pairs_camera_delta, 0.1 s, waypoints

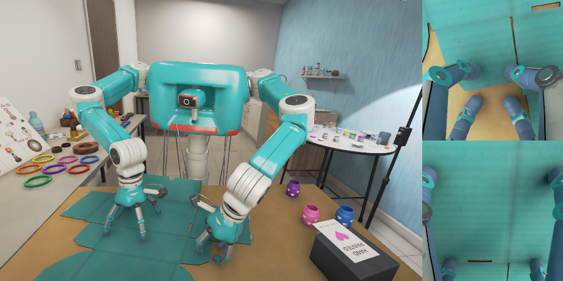R -222 232 555, -6 94 32, -78 15 -60, 126, tips 0 -73 123, 73 0 123, 0 73 123, -73 0 123. L 2 266 481, -35 83 43, -42 -55 72, 36, tips 0 25 123, 25 0 123, 0 -24 123, -26 0 124. Base. Camera 425, 6 -94 -32

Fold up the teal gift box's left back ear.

R: position x=-2 y=+16 z=+7 rotation rx=-0.3 ry=+0.2 rz=-0.4 grip=-8 thumb thumb_x=+0 thumb_y=+10 thumb_z=+3 index index_x=-5 index_y=+0 index_z=+2 middle middle_x=+0 middle_y=-13 middle_z=+4 ring ring_x=+20 ring_y=+0 ring_z=+5 | L: position x=-5 y=+2 z=+0 rotation rx=+0.2 ry=+2.3 rz=+0.3 grip=+2 thumb thumb_x=+0 thumb_y=+1 thumb_z=-1 index index_x=+0 index_y=+0 index_z=+0 middle middle_x=+0 middle_y=-2 middle_z=+1 ring ring_x=+0 ring_y=+0 ring_z=+0 | base forward=+0 left=+0 turn_left=-0.1
